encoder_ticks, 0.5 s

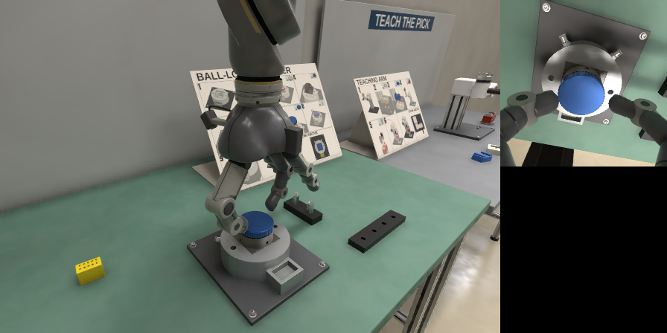R joints -32 34 -40 126 29 39 31, 486 -23 87, 0 0 -100, 20 -98 0, 54, tips 0 -40 163, 30 124 157, 0 38 165, -30 124 157. Torso joints 783. Base. Camera 213 205 337, 71 -56 -43, -62 -79 1
1687,2432,1597,3476,2380,2495,2400,54,0,-40,163,30,124,157,0,38,165,-30,124,157,783,0,0,2048

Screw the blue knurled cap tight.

1841,2383,1776,3474,2221,2439,1856,54,0,-40,162,30,124,157,0,38,165,-30,125,157,783,0,0,2048
